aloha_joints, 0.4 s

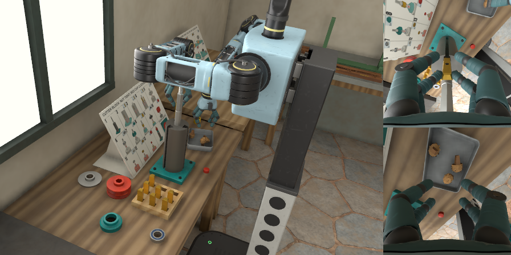R joints 77 65 -125 125 54 -57 -143, 295 -247 131, 0 0 -100, -81 -59 0, 44, tips 19 -30 131, 19 30 131, -19 30 131, -19 -30 131. L joints 87 4 -97 94 -92 85 -60, 366 -65 300, -3 4 -100, -87 -50 0, 23, tips 19 20 131, 19 -20 131, -19 -15 129, -19 15 129. Torso joints 811. Base. Camera -81 1073 954, 26 -80 -53, -92 -37 11
[1.518, 0.073, -1.698, 1.649, -1.611, 1.487, -1.039, 0.21, 0.019, 0.020, 0.131, 0.019, -0.020, 0.131, -0.019, -0.015, 0.129, -0.019, 0.015, 0.129, 1.336, 1.133, -2.183, 2.181, 0.934, -0.998, -2.493, 0.39, 0.019, -0.030, 0.131, 0.019, 0.030, 0.131, -0.019, 0.030, 0.131, -0.019, -0.030, 0.131, 0.811, 0.000, 0.000, 0.000]

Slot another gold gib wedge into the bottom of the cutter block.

[1.487, 0.044, -1.728, 1.592, -1.606, 1.494, -1.065, 0.21, 0.019, 0.019, 0.131, 0.019, -0.020, 0.131, -0.019, 0.001, 0.123, -0.019, -0.001, 0.123, 1.336, 1.133, -2.183, 2.181, 0.934, -0.998, -2.493, 0.40, 0.019, -0.030, 0.131, 0.019, 0.030, 0.131, -0.019, 0.030, 0.131, -0.019, -0.030, 0.131, 0.811, 0.000, 0.000, 0.000]
